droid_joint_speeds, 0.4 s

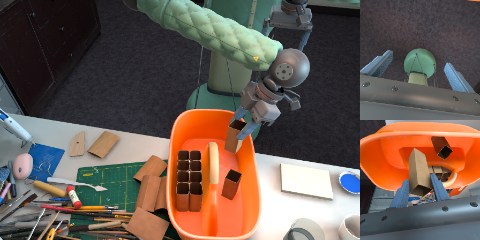R joints 103 12 -101 78 83 -102 128, 895 29 213, 18 -41 -89, 91 42 0, 44. L joints 103 47 -83 126 107 -98 81, 580 135 287, 0 0 -100, 0 -100 0, 110. Torso joints 527. Camera 1423 -26 797, -66 -13 -74, -20 98 0

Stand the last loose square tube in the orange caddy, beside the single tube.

[-0.20, -0.02, -0.08, 0.00, -0.14, 0.12, 0.07, 0.61, 0.00, 0.00, 0.00, 0.00, 0.00, 0.00, 0.00, 0.00, -0.001]
